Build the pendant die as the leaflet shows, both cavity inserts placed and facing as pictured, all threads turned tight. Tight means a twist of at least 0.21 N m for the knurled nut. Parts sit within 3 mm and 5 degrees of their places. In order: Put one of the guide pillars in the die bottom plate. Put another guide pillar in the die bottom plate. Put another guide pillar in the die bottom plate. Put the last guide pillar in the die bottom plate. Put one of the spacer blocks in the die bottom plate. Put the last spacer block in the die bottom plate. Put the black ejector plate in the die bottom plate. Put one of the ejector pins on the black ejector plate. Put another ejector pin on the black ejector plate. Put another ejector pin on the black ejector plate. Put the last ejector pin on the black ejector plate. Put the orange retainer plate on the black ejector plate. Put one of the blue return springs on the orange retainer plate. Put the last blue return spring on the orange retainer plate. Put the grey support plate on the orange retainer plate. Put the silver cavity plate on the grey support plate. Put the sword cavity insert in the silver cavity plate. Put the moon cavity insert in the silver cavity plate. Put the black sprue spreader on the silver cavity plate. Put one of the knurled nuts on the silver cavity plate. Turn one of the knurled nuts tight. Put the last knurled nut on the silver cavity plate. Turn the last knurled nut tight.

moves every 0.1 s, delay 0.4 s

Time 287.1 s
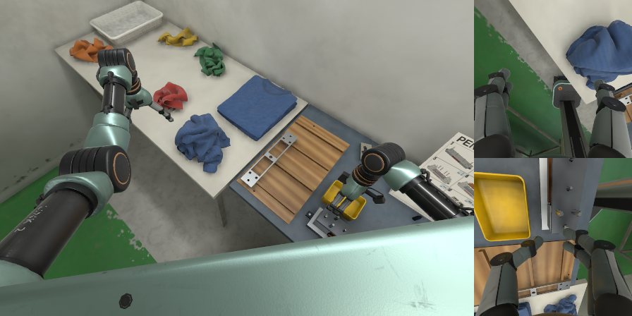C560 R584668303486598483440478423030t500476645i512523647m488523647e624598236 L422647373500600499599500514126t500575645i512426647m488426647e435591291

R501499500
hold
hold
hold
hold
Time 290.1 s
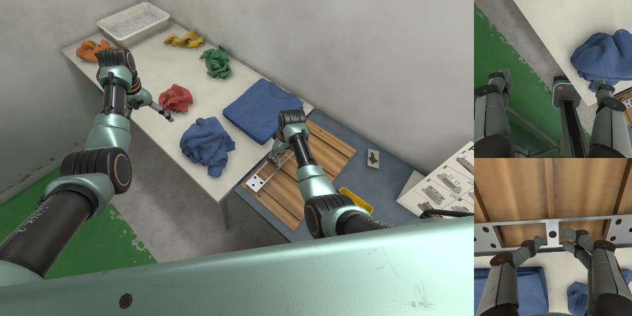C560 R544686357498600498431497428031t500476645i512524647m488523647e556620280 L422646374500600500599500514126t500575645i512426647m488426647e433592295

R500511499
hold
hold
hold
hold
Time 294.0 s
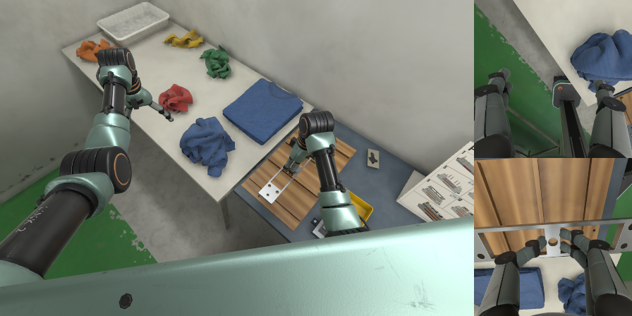C560 R554667337498600499431498428017t500483645i512516646m488517646e566626262 L422646374500600500599500514126t500575645i512426647m488426647e433592295

hold
B498498498
B490493494
B478486487
B467479480
R505496493 B458474475
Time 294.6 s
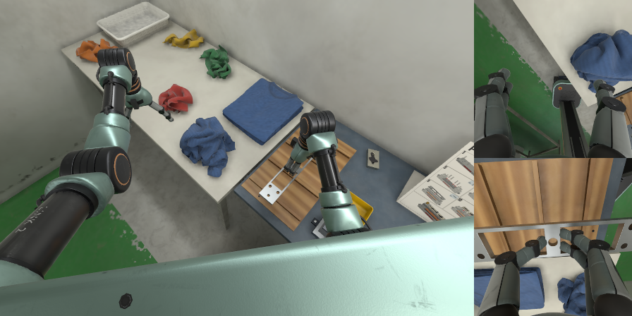C560 R554666337498600498431497428017t500483645i512516646m488517646e567626261 L422646374500600500599500514126t500575645i512426647m488426647e433592294

B451470472
B447468469
B446467467
B450469470
B455472472
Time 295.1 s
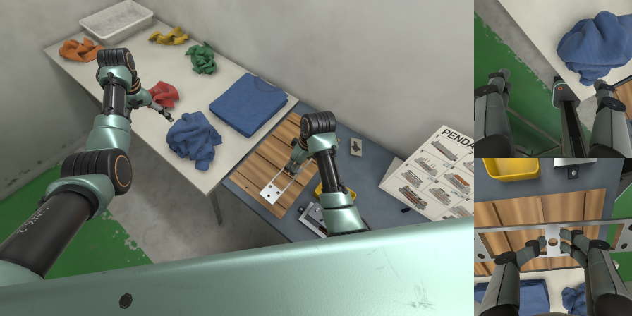C560 R555666336498600498431497428017t500483645i512516646m488517646e568626259 L423646373500600500599500514126t500575645i512426647m488426647e434593292

B462477477
B470482482
B481488489
hold
hold
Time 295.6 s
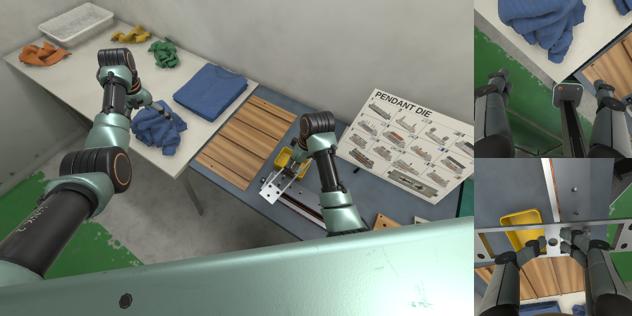C560 R553667338498600498431497428017t500483645i512516646m488517646e566626262 L422645374500600500599500514126t500575645i512426647m488426647e432592296

hold
hold
hold
hold
hold
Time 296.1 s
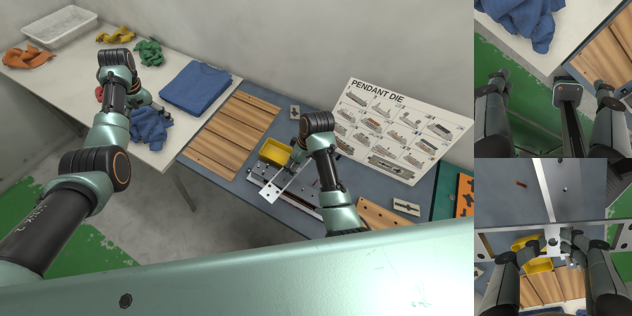C560 R553667338498600498431497428017t500483645i512516646m488517646e565626263 L422646375500600500599500514126t500575645i512426647m488426647e432591296

hold
hold
hold
R500496497500503500500
R501496493500508500500
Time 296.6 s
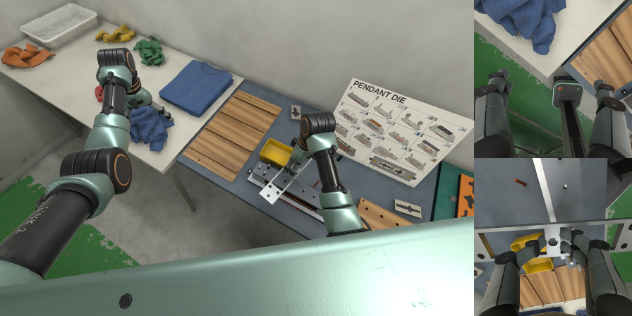C560 R554666337498600498431497428017t500483645i512516646m488517646e566626261 L422645374500600500599500514126t500575645i512426647m488426647e433592295

R501496492500512500500m500476489
R500496491500517500500
R500495492501522500500
R500496491500526500500
R501496491500529500500
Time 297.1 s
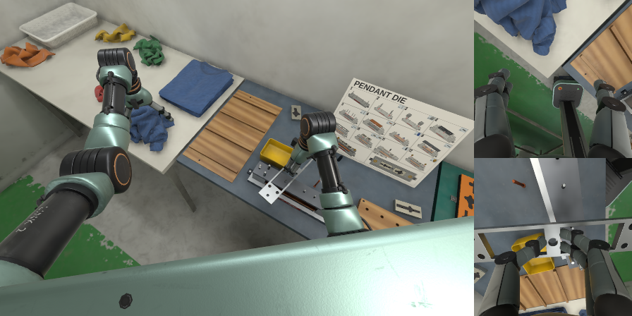C560 R554666336498600498427497431017t500483645i512516646m488517646e567626260 L422646374500600500599500514126t500575645i512426647m488426647e433592294

R501495491500530500500
R501496490500531500500
R500496490500530500500
R500496490500531500500
R501496490500530500500
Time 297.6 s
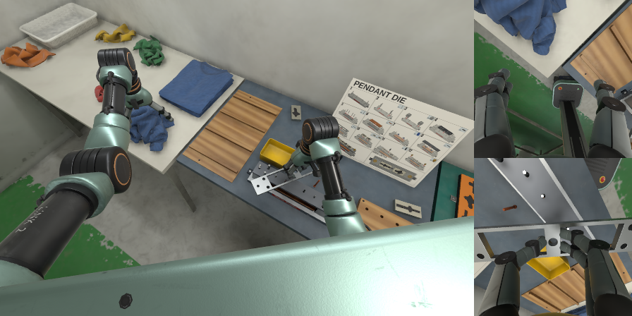C560 R555666332498600499405497468017t500483645i512516646m488517646e569627256 L422646374500600500599500514126t500575645i512426647m488426647e433592294

R501497490500529500500
R501499490500525500500
R501505491500519500500
R500509493500512500500
R500507495500506500500
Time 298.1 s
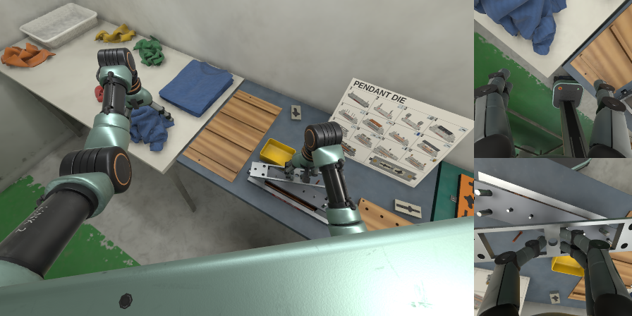C560 R555666328497600500403497524017t500483645i512516646m488516646e570627251 L422646374500600500599500514126t500575645i512426647m488426647e433592295

R500501498
R500498499
R499498499
hold
hold
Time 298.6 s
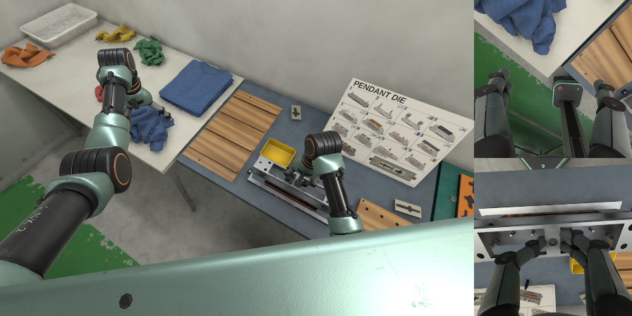C560 R555669324497600501415497553017t500483645i512516646m488516646e571627247 L422646374500600500599500514126t500575645i512426647m488426647e433592295

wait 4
R499497498
hold
hold
hold
R500497499501500500500
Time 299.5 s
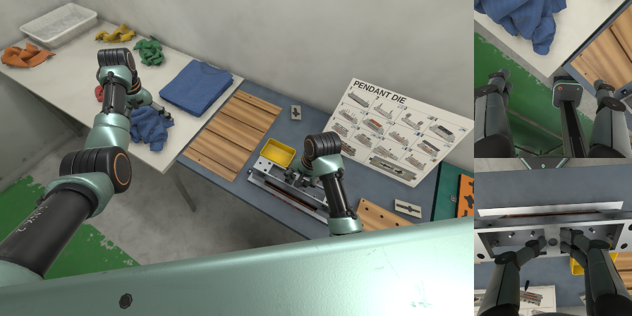C560 R555670324497600501415497552017t500483645i512516646m488516646e570627246 L422646374500600500599500514126t500575645i512426647m488426647e433592295

R501499498502501501500
R501500498
R500500498501500500500
R500499499
R500499499
R500498499
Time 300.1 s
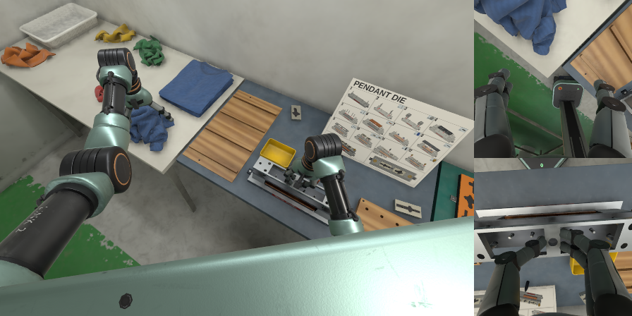C560 R555671324497600502415496553017t500483645i512516646m488516646e571627245 L422646374500600500599500514126t500575645i512426647m488426647e433592295

R500498499
hold
R499498498
R499498498
R500498499
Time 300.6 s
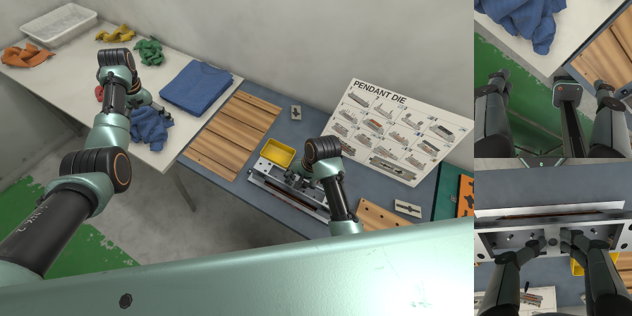C560 R555672324497600503415496553017t500483645i512516646m488516646e571627245 L422646374500600500599500514126t500575645i512426647m488426647e433592295

R500498499
R500498499
R500498499
hold
hold
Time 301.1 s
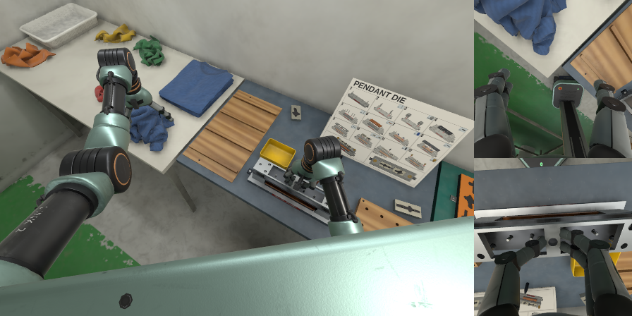C560 R555673324497600503415496553017t500483645i512516646m488516646e571627244 L422646374500600500599500514126t500575645i512426647m488426647e433592295

R499497499
R499499499
R500502498
R500503498
R500502498
R499502499
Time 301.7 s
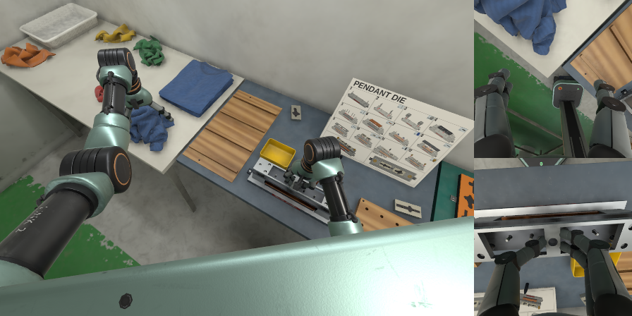C560 R555673324497600503415496553017t500483645i512516646m488516646e571627244 L422646374500600500599500514126t500575645i512426647m488426647e433592295

R499502499
R500501499
hold
hold
R500500499t500520491i500483494m500482493
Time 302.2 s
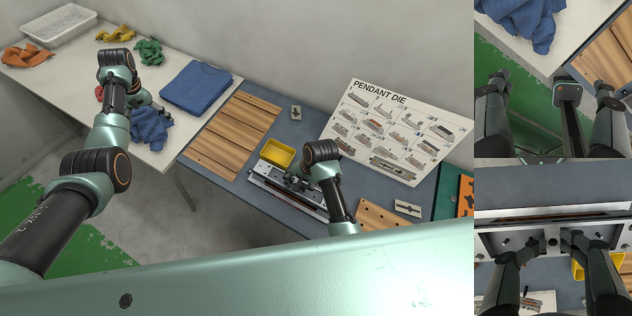C560 R555676324497600503415496553017t500483645i512516646m488516646e570627244 L422646374500600500599500514126t500575645i512426647m488426647e433592295

Rt500506498i500495499m500495499
Rt500499500i500501500m500501500
Rt500497500i500502499m500502499
Rt500497500i500503499m500503499
Rt500497500
R500500498
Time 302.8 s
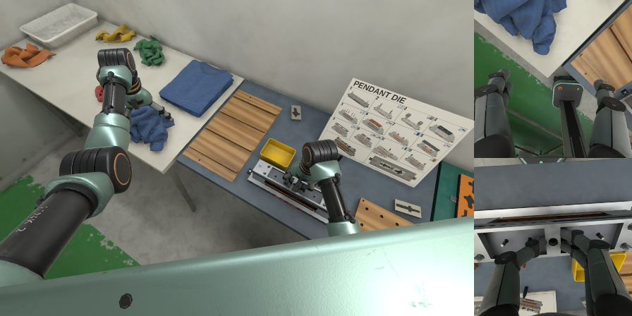C560 R556677324497600503415496553018t500482645i512517647m488518647e570627244 L422646374500600500599500514126t500575645i512426647m488426647e433592295

hold
R500499498
R500497499t500498500
R500493499
R500489499t500500501i500501500m500501500
R500487499t500500501
hold
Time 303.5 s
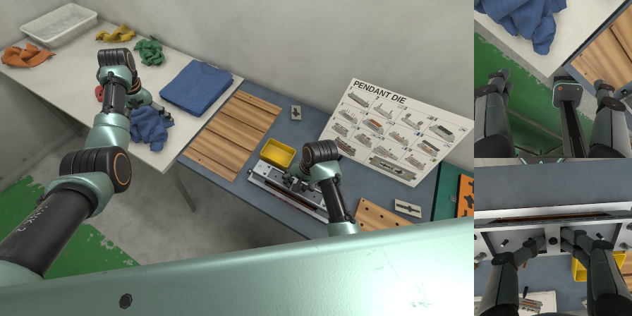C560 R555677324497600503415496553025t500479644i512521646m488521646e570627244 L422646374500600500599500514126t500575645i512426647m488426647e433592295

R500497499t500499500
Rt500499500
hold
hold
R500497499t500499500i500502500m500502500
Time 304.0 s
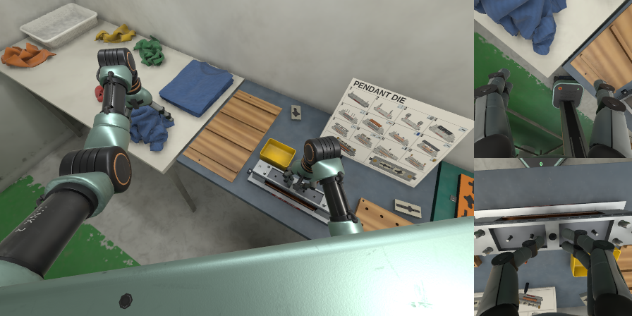C560 R555673324497600503415496553027t500478645i512521646m488522646e571627245 L422646374500600500599500514126t500575645i512426647m488426647e433592295

R501486499t500490500i500510500m500510500
R504476499500501500500t500485500i500515500m500515500
R521478497500505500500
R539485494500509500500i500508500
R552496491499513500500
R556506491499516500500
R558510491500519500500
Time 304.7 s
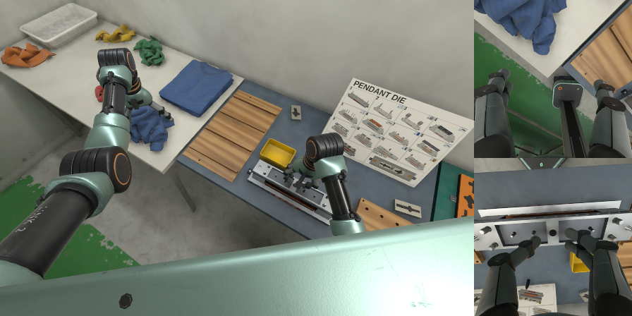C560 R556668324497600503416496553043t500469645i512529646m488529647e573627246 L422646374500600500599500514126t500575645i512426647m488426647e433592295

R556510491500521500500
R555510491500522500500
R556510491500524500500
R555510491500524500500
R556510491499525500500
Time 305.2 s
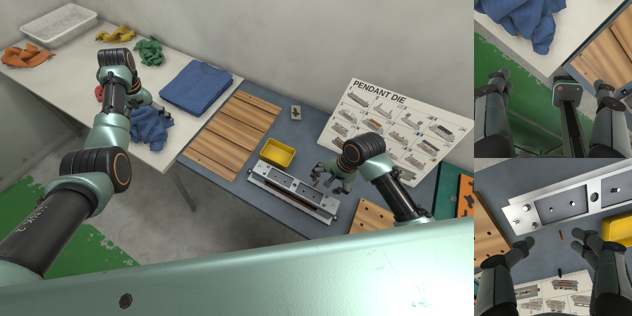C560 R582667320498600503432497573057t500462645i512537646m488537646e610610244 L422646374500600500599500514126t500575645i512426647m488426647e433592295

R556510491499525500500
R556510491500524500500
R556510490500523500500
R556509490500522500500
R554509491500521500500
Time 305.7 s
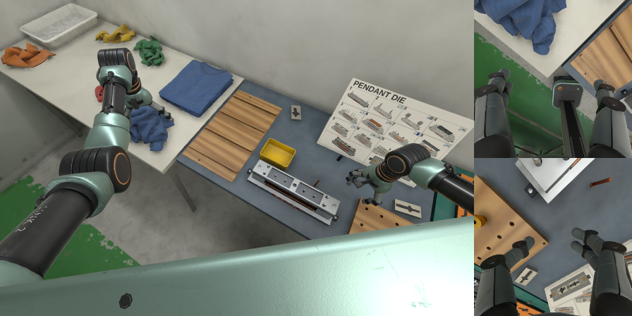C560 R612673316499600502470498595057t500462645i512537646m488537646e633581245 L422646374500600500599500514126t500575645i512426647m488426647e433592295

R555510491500519499500
R555512491500517499500
R551513491500513499500
R536517493500509500500
R518520496499504500500
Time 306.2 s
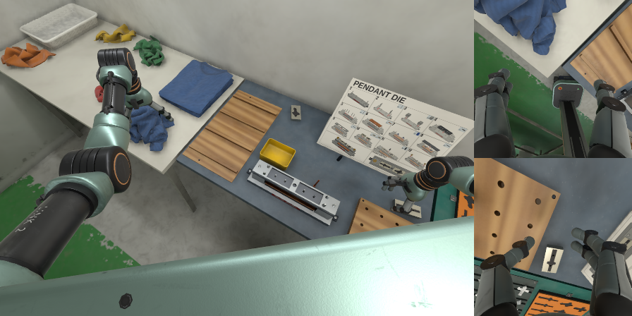C560 R643679312500600502513498599057t500462645i512537646m488537646e636572247 L422646374500600500599500514126t500575645i512426647m488426647e433592295

R506514498499501499500
hold
hold
hold
hold
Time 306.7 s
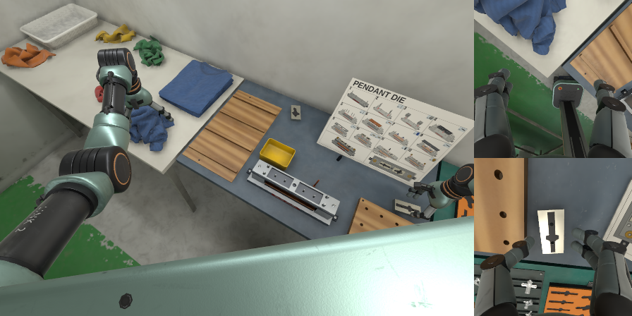C560 R666688309499600501534499594057t500462645i512537646m488537646e629588251 L422646374500600500599500514126t500575645i512426647m488426647e432592295

hold
R499506498
R499513498
R499514498
R499510498
